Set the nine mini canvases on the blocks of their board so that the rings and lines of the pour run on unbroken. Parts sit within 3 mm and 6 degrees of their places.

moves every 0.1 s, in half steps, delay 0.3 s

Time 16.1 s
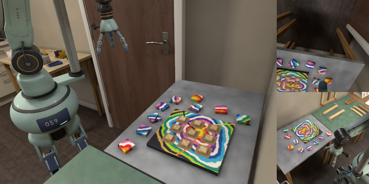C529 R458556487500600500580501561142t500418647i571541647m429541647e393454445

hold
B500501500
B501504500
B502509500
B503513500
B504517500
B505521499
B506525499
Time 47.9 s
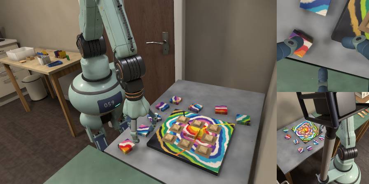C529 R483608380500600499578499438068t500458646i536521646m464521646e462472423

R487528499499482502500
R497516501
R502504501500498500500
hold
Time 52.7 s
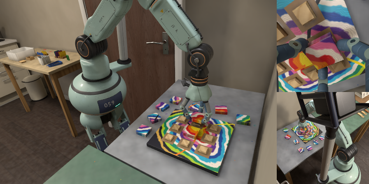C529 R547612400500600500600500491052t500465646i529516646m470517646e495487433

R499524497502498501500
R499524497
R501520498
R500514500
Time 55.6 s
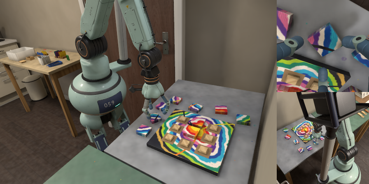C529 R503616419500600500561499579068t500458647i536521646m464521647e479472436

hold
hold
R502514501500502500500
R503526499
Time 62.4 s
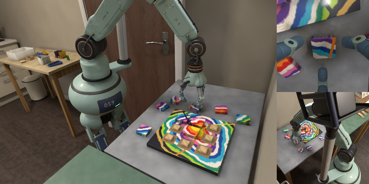C529 R552614432500600499480501598068t500458647i536520646m464521647e500484447

hold
hold
R498512499502500501500
R498524499
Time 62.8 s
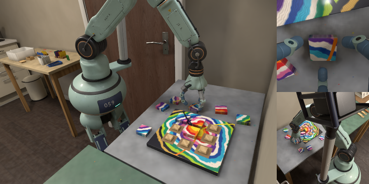C529 R553617432500600499477501597068t500458647i536520646m464521647e502485447

R500528500
R500520500
R500510500
hold
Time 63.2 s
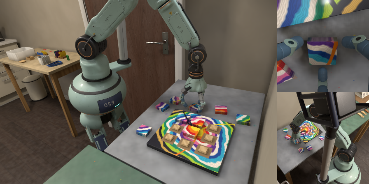C529 R553621432500600500477500597068t500458647i536520646m464521647e504488446

hold
Rt500505500i496498501m505498500
R498500499501498498500
Rt500505500i496498500m505498500
Rt500505500i495497500m505497500
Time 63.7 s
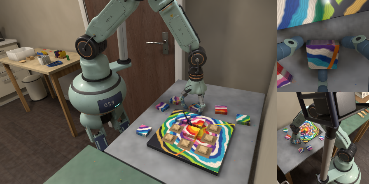C529 R553622432500600500477500597066t500458647i536520646m464520647e504489445

Rt500505500i495497500m505497500
Rt500501500i499499500m501499500
Rt500504499i495497498m505497498
Ri494496498m506496498
R500498500t500506499i493496498m507496498
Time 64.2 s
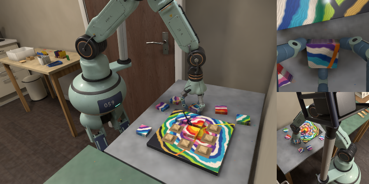C529 R552622432501600501476500597056t500464647i532518647m469518647e504489445

R500492500500502500500m505497499
R500480500500508500500i494495498m503499499
R498468499500518500500
R495454491500536500500
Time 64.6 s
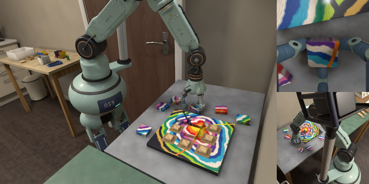C529 R552622432500600501477500597052t500465647i530518647m473516646e503488445

R491448481500552500500
R487456466502564501500
R481468454502574501500i495494499
R477482444502578501500
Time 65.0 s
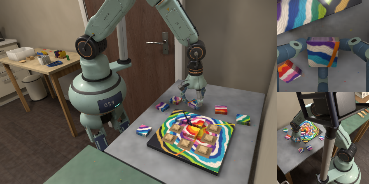C529 R552613430501600500502500600051t500465647i530518646m473516646e499482446

R476492441500578500500
R476498441499578502500
R477500439499578502500
R477502439500576500500
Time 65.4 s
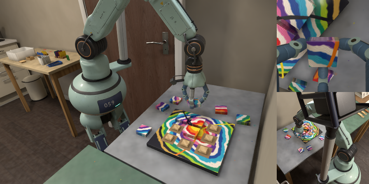C529 R547608419501600501556499583051t500465647i530517647m473516646e494480442

R474500440500576500500
R474500440500578500500
R476500441500576500500
R476500441500576500500t500505498m502499500
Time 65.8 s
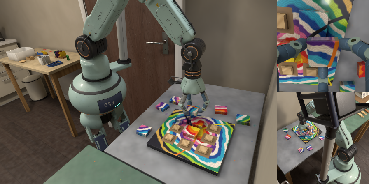C529 R542608406500600500592500538051t500465647i530517647m473516646e491481436

R476500441500578500500
R476500441500576500500
R476502441500576500500
R476504441500578500500
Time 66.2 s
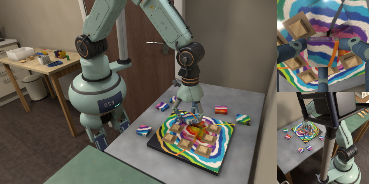C529 R536608393500600500598500480051t500466646i530517647m473516646e488483430

R478504442500576500500
R479510449500570500500
R483518460500560500500
R491518476500540500500
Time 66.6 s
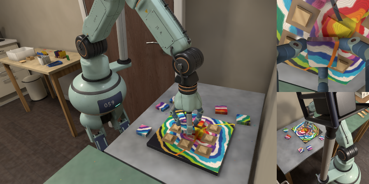C529 R531609380500600500571500430051t500466646i530517647m473516646e486486424

R496516489500524500500
R499508497498512499500
hold
hold
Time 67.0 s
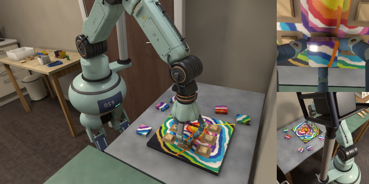C529 R529612374500600501544500410051t500466646i530517647m473516646e486489420

R500510500
R498520499501500503500i495495498m501498500
R499522497
R501520498
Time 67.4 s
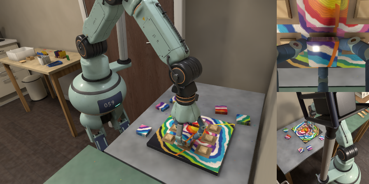C529 R529613374501600500543500410051t500466646i530517647m473516646e486490420

R500514500
R499510502
hold
hold
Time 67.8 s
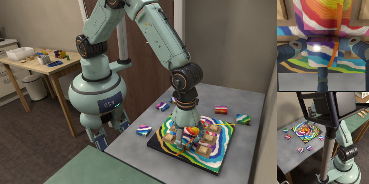C529 R528617374499600500542501409051t500465646i530517646m472516647e487492418

R500500500
hold
Rt500504500i496495499m501500500
R500500500501502498500t500501500i499498500
Rt500499500i501500500m499501500
R500500500498500499500t500497500i503501500m497501500
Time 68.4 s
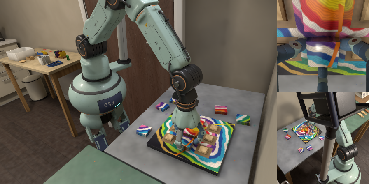C529 R528618374499600500543501410052t500465646i530518646m472516647e487493418

Rt500495500i504502500m495503500
R500488500t500493500i506503500m492504500
R497476501t500496500i503502500m494504500
R486460511500502500500t500499500
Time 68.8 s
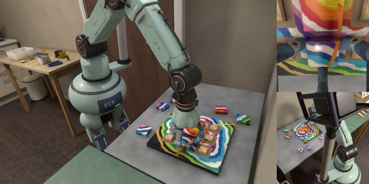C529 R528618374500600500542500409057t500462647i533519647m470517647e487492418

R470450524500504500500
R443462540500506500500
R421482555502510501500
R413496562502514501500
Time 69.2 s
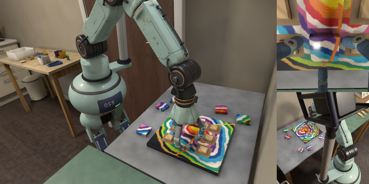C529 R526612376500600500541499409068t500458647i536521647m464521647e483486422

R413500562502516501500
R413502564502516501500
R416508561500516500500
R429524552499514502500
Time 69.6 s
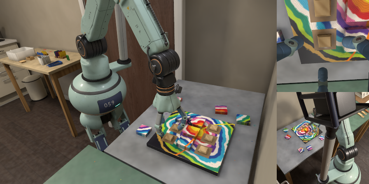C529 R510608388501600500533500406068t500458647i536521647m464521647e474474428

R448540538501512503500
R471540520502508501500
R488532508502506501500
R497516503
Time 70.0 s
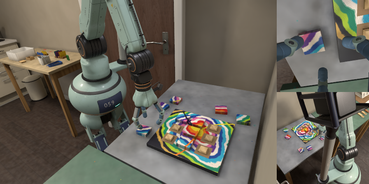C529 R493612400501600499523499403068t500458647i536521647m464521647e470471430

R500506500500500500500
hold
hold
R500512500
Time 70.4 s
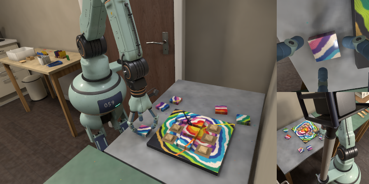C529 R490617402500600500519500402068t500458647i536521647m464521647e471473427

R500524500499498502500
R500524500
R500520500
R500510500
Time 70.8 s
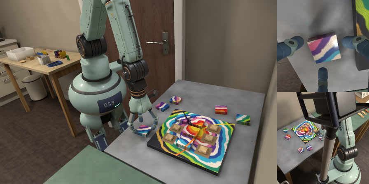C529 R490620402500600500520500402068t500458647i536521647m464521647e473475426

hold
hold
R499502502t500505500i496497500m505497500
hold
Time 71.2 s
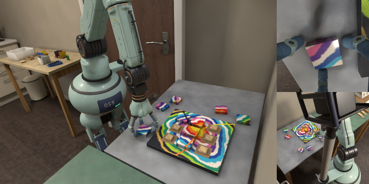C529 R490622402500600500520500402068t500458647i536521647m464521647e474477424

Rt500505500i496497500
Rt500505500i495497500m505497500
Rt500505500i495497500m505497500
Rt500503499i496498499m504498499
hold
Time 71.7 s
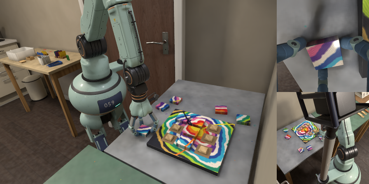C529 R490623402500600500520500402057t500464647i532519647m469518647e474477424

hold
R500496500
R500492500
R500480500501506498500
R502468501501516498500
R512454499500532500500
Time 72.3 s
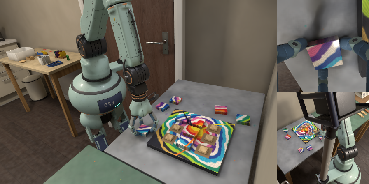C529 R490622402500600500520500402056t500464646i532518647m469518647e474477425

R523446497500548500500
R539454496500560500500
R552468492502568501500
R561484492502568501500
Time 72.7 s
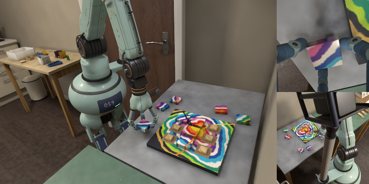C529 R493613401500600500498500400056t500464646i532518647m469518647e470471430

R565494492501572498500
R565498492501572498500
R565500492500570500500
R565502492500570500500
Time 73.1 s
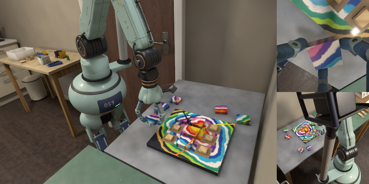C529 R505608400500600500448500414056t500464646i532518647m469518647e474471433

R565506492501570498500
R558510493501564498500
R544516493500554500500
R526518496498540499500
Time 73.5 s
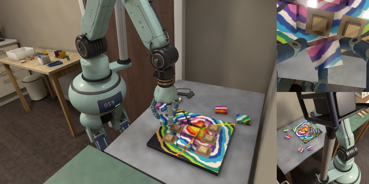C529 R519609398500600500412500452056t500464646i532518647m469518647e481476432

R512516499498524499500
R504508500501512498500
hold
hold
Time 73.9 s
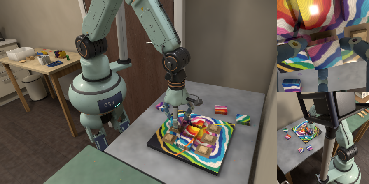C529 R526612397500600500402500481056t500464646i532518647m469518647e485480430

R496512498498498499500
R496524498
R498526499499498502500
R501520498
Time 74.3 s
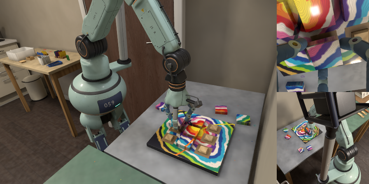C529 R526613397500600500402500482056t500464646i532518647m469518647e485480430

R500514500
R499510502
R500506500
R500502500
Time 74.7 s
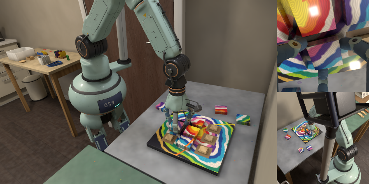C529 R526618397500600500402500481056t500464646i531518647m469518647e487483428

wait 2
Rt500501500i499499500m501499500
R500500500501500498500t500501500i499500500m500500501
Rt500498500i502501500m498501500
R500498500t500496500i504502500m496502500
